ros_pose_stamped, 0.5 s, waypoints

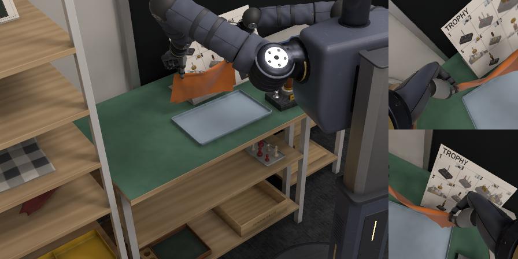R 641 124 978, -4 17 -98, 99 15 -2, 0, tips 15 41 125, 17 53 126, 7 45 63, -10 43 56, -22 42 51. L 608 322 978, 0 -9 -100, -99 -16 1, 0, tips 15 -39 125, 17 -52 126, 7 -45 63, -10 -43 56, -22 -42 51. Base. Camera -979 761 1918, 77 -23 -59, -33 -94 -6
right_pose: {position: {x: 0.6405, y: 0.1239, z: 0.9784}, orientation: {x: -0.649, y: -0.756, z: -0.052, w: 0.074}}
right_gripper: {position: 0.0000}
right_thumb: {thumb_x: 0.0150, thumb_y: 0.0407, thumb_z: 0.1248}
right_index: {index_x: 0.0167, index_y: 0.0530, index_z: 0.1261}
right_middle: {middle_x: 0.0066, middle_y: 0.0447, middle_z: 0.0626}
right_ring: {ring_x: -0.0105, ring_y: 0.0433, ring_z: 0.0558}
right_little: {little_x: -0.0219, little_y: 0.0419, little_z: 0.0508}
left_pose: {position: {x: 0.6076, y: 0.3223, z: 0.9778}, orientation: {x: 0.762, y: -0.646, z: 0.028, w: 0.033}}
left_gripper: {position: 0.0000}
left_thumb: {thumb_x: 0.0153, thumb_y: -0.0387, thumb_z: 0.1250}
left_index: {index_x: 0.0166, index_y: -0.0521, index_z: 0.1258}
left_middle: {middle_x: 0.0066, middle_y: -0.0447, middle_z: 0.0629}
left_ring: {ring_x: -0.0101, ring_y: -0.0428, ring_z: 0.0559}
left_little: {little_x: -0.0217, little_y: -0.0416, little_z: 0.0511}
base: {forward: 0.0000, left: 0.0000, turn_left: 0.000}

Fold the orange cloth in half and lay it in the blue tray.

right_pose: {position: {x: 0.6458, y: 0.1165, z: 0.9772}, orientation: {x: -0.613, y: -0.784, z: -0.048, w: 0.077}}
right_thumb: {thumb_x: 0.0181, thumb_y: 0.0708, thumb_z: 0.1103}
right_index: {index_x: 0.0223, index_y: 0.0220, index_z: 0.1100}
right_middle: {middle_x: 0.0066, middle_y: 0.0445, middle_z: 0.0633}
right_ring: {ring_x: -0.0107, ring_y: 0.0436, ring_z: 0.0556}
right_little: {little_x: -0.0217, little_y: 0.0418, little_z: 0.0511}
left_pose: {position: {x: 0.5952, y: 0.3116, z: 0.9769}, orientation: {x: 0.790, y: -0.611, z: 0.029, w: 0.033}}
left_thumb: {thumb_x: 0.0183, thumb_y: -0.0702, thumb_z: 0.1101}
left_index: {index_x: 0.0224, index_y: -0.0222, index_z: 0.1098}
left_middle: {middle_x: 0.0066, middle_y: -0.0447, middle_z: 0.0628}
left_ring: {ring_x: -0.0106, ring_y: -0.0424, ring_z: 0.0560}
left_little: {little_x: -0.0213, little_y: -0.0416, little_z: 0.0512}
